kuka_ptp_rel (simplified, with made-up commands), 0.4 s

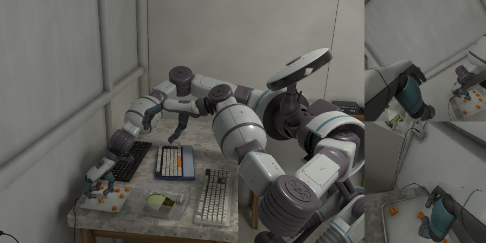R joints -38 139 54 90 72 -37 49, 897 -213 28, 0 -3 -100, 97 24 -1, 14, tips 24 34 134, 26 82 136, 8 55 93. L joints 127 43 -66 132 44 -81 67, 677 -2 384, 49 -19 -85, -80 30 -52, 77, tips 21 -9 153, 30 -107 154, 6 -107 154. Torso joints 289. Base. Camera 925 1209 873, -25 -91 -34, -97 26 1

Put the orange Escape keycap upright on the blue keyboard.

R: PTP_REL {A1 -0.11, A2 0.02, A3 0.11, A4 0.26, A5 -1.34, A6 -1.30, A7 5.09}
L: GRIP(77.8)
